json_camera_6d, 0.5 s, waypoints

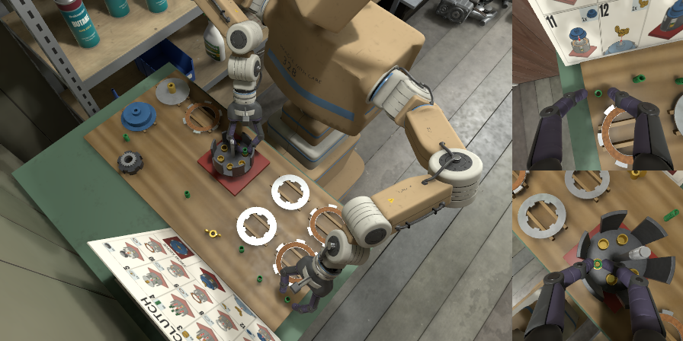R -31 -63 1020, -1 83 56, -100 0 -2, 9, tips 0 -13 145, 0 13 146. L 81 304 857, -42 64 64, -59 -73 35, 30, tips 0 23 146, 0 -23 147. Base. Camera 970, 2 -44 -90
{"right": {"position": [-0.031, -0.063, 1.020], "rotation": [0.017, 0.562, -0.827, -1.000, 0.003, -0.019], "gripper": 0.009, "thumb": [0.000, -0.013, 0.145], "index": [0.000, 0.013, 0.146]}, "left": {"position": [0.081, 0.304, 0.857], "rotation": [-0.690, 0.235, -0.684, -0.592, -0.728, 0.347], "gripper": 0.030, "thumb": [0.000, 0.023, 0.146], "index": [0.000, -0.023, 0.147]}, "base": [0.000, 0.000, 0.000]}

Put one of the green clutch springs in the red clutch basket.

{"right": {"position": [-0.031, -0.080, 0.995], "rotation": [0.017, 0.562, -0.827, -1.000, 0.003, -0.019], "gripper": 0.019, "thumb": [0.000, -0.018, 0.145], "index": [0.000, 0.018, 0.146]}, "left": {"position": [0.080, 0.315, 0.880], "rotation": [-0.689, 0.235, -0.686, -0.592, -0.728, 0.346], "gripper": 0.016, "thumb": [0.000, 0.017, 0.146], "index": [0.000, -0.015, 0.147]}, "base": [0.000, 0.000, 0.000]}
